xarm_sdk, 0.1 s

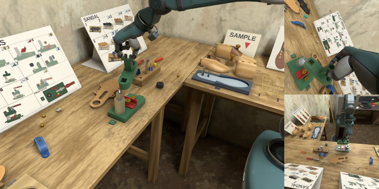R 627 -2 229, 8 -24 -97, 95 31 0, 10, tips 17 29 124, 16 63 125, 7 45 62. Base. Camera 217 602 554, 41 -73 -55, -86 -51 3
arm.set_servo_cartesian([626.7, -1.9, 229.0, 179.9, 14.6, 108.1])
arm.set_gripper_position(89)
arm.move_thumb(16.9, 28.8, 123.8)
arm.move_index(15.6, 62.9, 125.1)
arm.move_middle(6.6, 44.8, 62.5)
base.move(0.0, 0.0, 0.0)

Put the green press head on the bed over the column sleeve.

arm.set_servo_cartesian([626.7, -2.0, 228.7, 180.0, 11.5, 104.7])
arm.set_gripper_position(0)
arm.move_thumb(18.8, 52.8, 114.8)
arm.move_index(19.4, 38.9, 115.2)
arm.move_middle(6.6, 44.8, 62.4)
